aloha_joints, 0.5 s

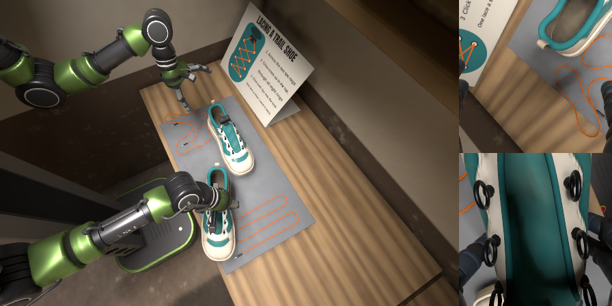R joints -3 -21 107 -24 -52 -140, 382 -239 84, 0 1 -100, -89 46 0, 77, tips 0 -45 146, 12 51 147, -12 48 147. L joints -8 -2 111 20 -112 38, 497 138 212, 51 -1 -86, -76 -47 -44, 126, tips 0 75 145, 12 -74 147, -12 -74 147. Torso joints 792. Base. Camera 356 -367 800, 19 36 -91, 88 -47 0
[-0.131, -0.037, 1.945, 0.356, -1.949, 0.657, 1.00, 0.000, 0.075, 0.145, 0.012, -0.074, 0.147, -0.012, -0.074, 0.147, -0.054, -0.371, 1.865, -0.418, -0.909, -2.443, 0.61, 0.000, -0.045, 0.146, 0.012, 0.051, 0.147, -0.012, 0.048, 0.147, 0.792, 0.000, 0.000, 0.000]

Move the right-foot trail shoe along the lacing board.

[-0.233, 0.036, 1.844, 0.336, -1.947, 0.627, 1.00, 0.000, 0.075, 0.145, 0.012, -0.074, 0.147, -0.012, -0.074, 0.147, 0.009, -0.236, 1.762, -0.591, -1.109, -2.099, 0.50, 0.000, -0.020, 0.142, 0.012, 0.028, 0.146, -0.012, 0.025, 0.145, 0.793, 0.000, 0.000, 0.000]
